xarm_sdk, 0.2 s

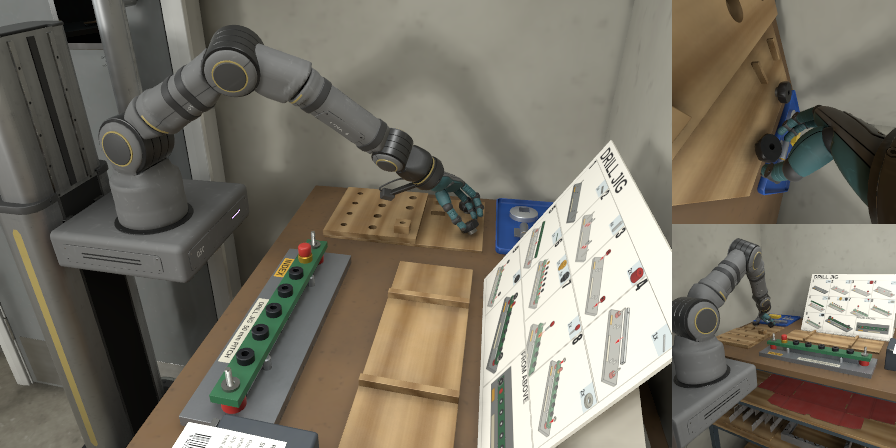R 656 156 38, 58 -26 -77, 41 91 1, 46, tips 13 10 105, 20 69 105, 5 69 105. Base. Camera 666 -793 534, -25 84 -48, 96 26 -4
arm.set_servo_cartesian([656.4, 155.6, 38.3, 179.5, 39.5, 155.4])
arm.set_gripper_position(485)
arm.move_thumb(12.6, 10.1, 104.5)
arm.move_index(19.9, 68.7, 105.4)
arm.move_middle(5.2, 68.6, 105.4)
base.move(0.0, 0.0, 0.0)

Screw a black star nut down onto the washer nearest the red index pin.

arm.set_servo_cartesian([657.3, 155.6, 27.8, 179.4, 39.4, 155.3])
arm.set_gripper_position(486)
arm.move_thumb(12.7, 9.7, 104.5)
arm.move_index(19.9, 68.9, 105.4)
base.move(-0.1, 0.1, 0.0)
